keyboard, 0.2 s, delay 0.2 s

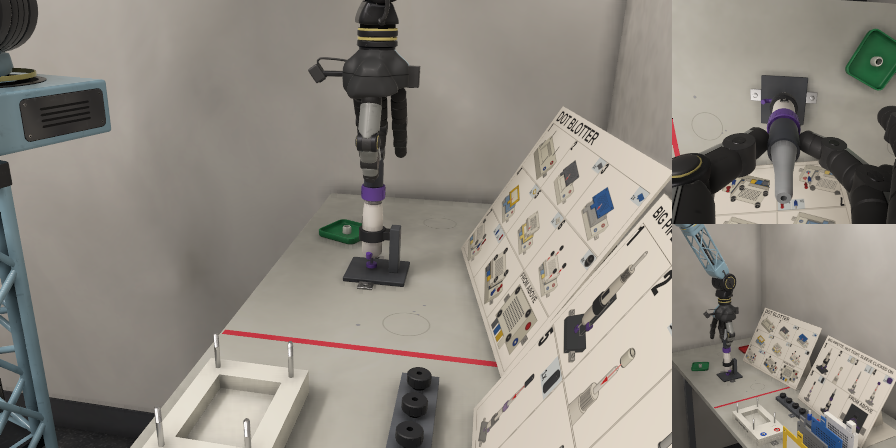R 60 242 951, -1 100 0, 22 0 98, 25, tips 0 -26 175, 30 95 176, 0 23 178, -30 107 171. Base. Camera 1250, 0 34 94, 100 0 0

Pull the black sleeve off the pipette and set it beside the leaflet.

> a1 r7 w1 x15 thumb 0 6 -2 middle 0 -8 -5
